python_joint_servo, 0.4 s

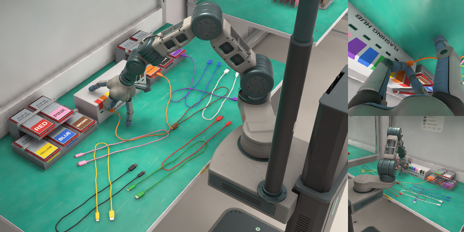R joints 51 -81 34 101 7 18 -66, 642 97 68, 47 13 -87, -6 99 11, 0, tips 0 -8 155, 97 0 156, 0 8 157, -98 0 156. Torso joints 560. Base. Camera -368 1107 1201, 44 -62 -64, -82 -58 0
arm.servo_j([0.888, -1.410, 0.587, 1.755, 0.130, 0.307, -1.154])
arm.gripper.move(0.000)
arm.move_thumb(0.000, -0.008, 0.155)
arm.move_index(0.097, 0.000, 0.156)
arm.move_middle(0.000, 0.008, 0.157)
arm.move_ring(-0.098, 0.000, 0.156)
torso.move(0.560)
base.move(0.000, 0.000, 0.000)

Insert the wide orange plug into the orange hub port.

arm.servo_j([0.814, -1.408, 0.605, 1.725, 0.266, 0.365, -1.136])
arm.move_thumb(0.000, 0.019, 0.134)
arm.move_middle(0.000, -0.035, 0.116)
arm.move_ring(-0.097, 0.000, 0.156)
